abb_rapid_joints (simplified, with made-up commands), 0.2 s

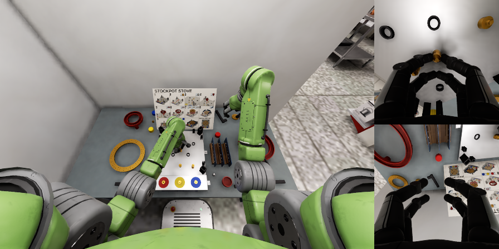R joints 4 -17 89 59 117 151 27, 529 -230 320, 28 -2 -96, 7 100 0, 30, tips 18 -23 146, 18 23 147, -18 23 147, -18 -23 147. L joints -21 -21 76 34 35 -109 19, 458 57 56, -1 0 -100, -81 59 1, 10, tips 18 13 146, 18 -13 146, -18 -6 143, -18 6 143. Torso joints 807. Base. Head 0 55. Camera 106 0 823, 57 0 -82, 0 -100 0
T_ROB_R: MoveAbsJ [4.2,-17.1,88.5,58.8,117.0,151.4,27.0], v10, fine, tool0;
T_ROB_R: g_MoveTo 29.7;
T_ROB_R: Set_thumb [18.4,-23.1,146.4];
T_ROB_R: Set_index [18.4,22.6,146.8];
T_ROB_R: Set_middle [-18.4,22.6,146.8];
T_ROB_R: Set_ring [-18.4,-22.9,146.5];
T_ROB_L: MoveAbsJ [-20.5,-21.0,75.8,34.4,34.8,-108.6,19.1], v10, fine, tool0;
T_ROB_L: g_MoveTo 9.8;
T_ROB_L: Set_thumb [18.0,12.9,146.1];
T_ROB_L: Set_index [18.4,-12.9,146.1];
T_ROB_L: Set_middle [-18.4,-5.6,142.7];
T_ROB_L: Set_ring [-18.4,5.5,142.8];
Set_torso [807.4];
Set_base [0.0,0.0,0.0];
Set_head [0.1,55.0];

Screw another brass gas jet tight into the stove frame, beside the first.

T_ROB_R: MoveAbsJ [4.2,-17.3,88.6,58.9,116.9,151.4,26.9], v10, fine, tool0;
T_ROB_R: g_MoveTo 30.0;
T_ROB_R: Set_thumb [18.4,-23.1,147.0];
T_ROB_R: Set_index [18.4,22.9,146.9];
T_ROB_R: Set_middle [-18.4,22.9,146.9];
T_ROB_R: Set_ring [-18.4,-23.0,146.9];
T_ROB_L: MoveAbsJ [-21.0,-18.8,72.0,37.2,35.6,-109.6,-9.9], v80, fine, tool0;
T_ROB_L: g_MoveTo 0.0;
T_ROB_L: Set_thumb [18.1,-1.2,139.9];
T_ROB_L: Set_index [18.4,8.3,135.8];
T_ROB_L: Set_middle [-18.4,6.0,137.0];
T_ROB_L: Set_ring [-18.4,-5.8,137.1];
